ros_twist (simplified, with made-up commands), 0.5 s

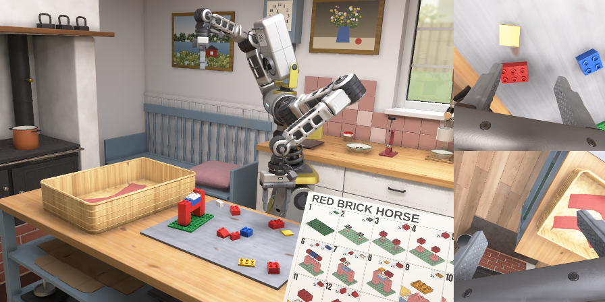R 399 -63 536, 0 0 -100, 0 100 0, 110. L 142 489 102, 0 0 -100, 99 15 0, 64. Base. Camera 393 1793 618, -6 -97 -24, -100 5 3

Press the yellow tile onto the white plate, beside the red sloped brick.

right_twist: {linear: {x: 0.000, y: 0.000, z: 0.000}, angular: {x: 0.00, y: 0.00, z: 0.00}}
right_gripper: {position: 0.110}
left_twist: {linear: {x: -0.072, y: 0.032, z: -0.069}, angular: {x: 0.00, y: 0.00, z: 0.21}}
left_gripper: {position: 0.064}
cmd_vel: {linear: {x: 0.000, y: 0.000}, angular: {z: 0.000}}
